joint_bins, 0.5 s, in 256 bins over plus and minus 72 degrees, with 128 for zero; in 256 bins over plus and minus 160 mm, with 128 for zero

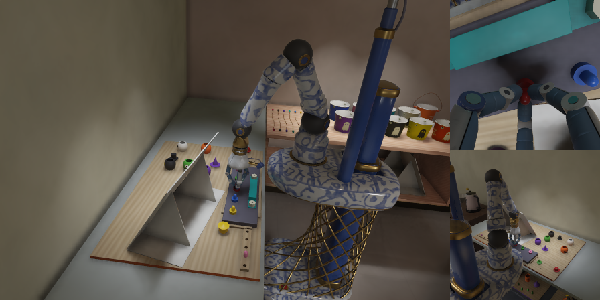R joints -52 29 -29 134 34 24 -47, 351 146 62, 0 0 -100, 74 67 0, 8, tips 0 -12 146, 11 6 146, -10 6 146. Torso joints 556. Base. Camera 309 1219 787, 8 -88 -47, -99 -12 6

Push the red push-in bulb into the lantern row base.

128 128 128 128 128 128 128 19 128 118 133 142 136 136 115 135 135 128 128 128 128
